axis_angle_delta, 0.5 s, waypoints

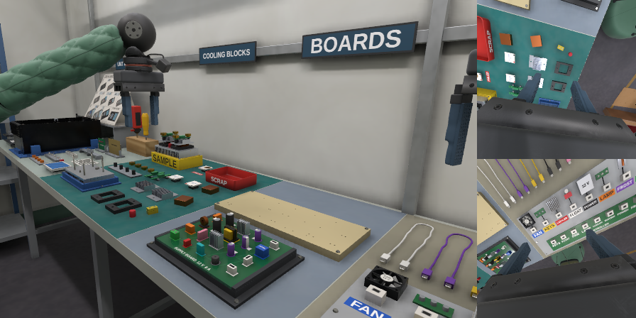R 740 8 231, 0 0 -100, 0 -100 0, 110. L 491 666 221, 0 0 -100, -96 -29 0, 60. Camera 332 -116 308, 48 85 -23, 87 -49 1

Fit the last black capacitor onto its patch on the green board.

right position: 0.0 0.0 0.0; rotation: -0.65 0.48 0.59 0.1
left position: -0.4 0.9 0.2; rotation: 0.85 -0.13 0.51 0.1
